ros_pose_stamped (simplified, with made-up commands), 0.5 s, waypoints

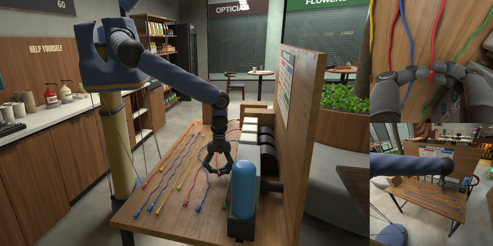R 642 -794 34, -2 -7 -100, 100 6 -2, 5, tips 0 -15 157, 15 11 160, -15 14 159. Base. Camera 543 -1743 637, -5 94 -34, 100 4 -5
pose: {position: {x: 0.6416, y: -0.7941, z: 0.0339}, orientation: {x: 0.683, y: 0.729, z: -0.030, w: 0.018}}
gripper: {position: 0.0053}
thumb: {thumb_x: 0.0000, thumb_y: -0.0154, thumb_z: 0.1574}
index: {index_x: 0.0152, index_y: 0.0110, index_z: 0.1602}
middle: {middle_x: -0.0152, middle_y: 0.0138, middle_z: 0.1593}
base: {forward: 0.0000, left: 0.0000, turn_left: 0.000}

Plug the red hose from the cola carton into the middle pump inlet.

pose: {position: {x: 0.6414, y: -0.7930, z: 0.0646}, orientation: {x: 0.683, y: 0.729, z: -0.030, w: 0.017}}
gripper: {position: 0.0000}
thumb: {thumb_x: 0.0000, thumb_y: -0.0071, thumb_z: 0.1523}
index: {index_x: 0.0152, index_y: 0.0024, index_z: 0.1556}
middle: {middle_x: -0.0152, middle_y: 0.0070, middle_z: 0.1557}
